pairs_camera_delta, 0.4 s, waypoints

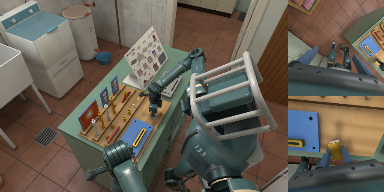R 59 104 1291, -1 67 74, 17 -73 66, 33. L -68 289 690, 1 66 75, -5 -75 66, 110. Base. Camera 1108, -1 -66 -75

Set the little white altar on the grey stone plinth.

R: position x=+1 y=-62 z=+47 rotation rx=+0.5 ry=+17.3 rz=+18.9 grip=-12 | base forward=+0 left=+0 turn_left=+0.0
